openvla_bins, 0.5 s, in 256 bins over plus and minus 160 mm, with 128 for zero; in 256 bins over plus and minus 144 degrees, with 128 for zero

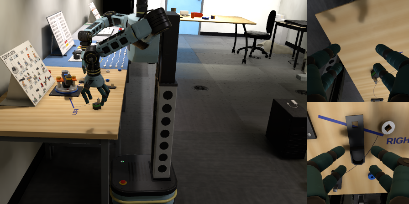R -420 -206 2039, 2 93 37, 3 -37 93, 40, tips 19 -28 131, 19 28 131, -19 28 131, -19 -28 131. L -260 -9 1432, -2 85 53, -97 -14 20, 54, tips 19 35 131, 19 -35 131, -19 -35 131, -19 35 131. Base. Camera 674, 6 -93 -37

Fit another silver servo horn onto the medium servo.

117 127 164 128 131 129 91 128 128 128 128 128 128 128 128 128 128 128 128 128 128 128 128 128 128 124 128 128 128 128 128 128 128 128 128 128 128 128 128 128 128
